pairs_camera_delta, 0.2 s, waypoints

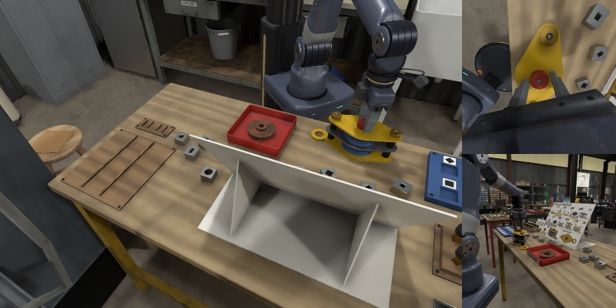R 364 -88 776, 6 71 70, -9 70 -71, 46. Camera 607, -6 -71 -70

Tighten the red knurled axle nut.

position x=+0 y=+0 z=-1 rotation rx=-3.0 ry=-39.0 rz=-38.1 grip=+1
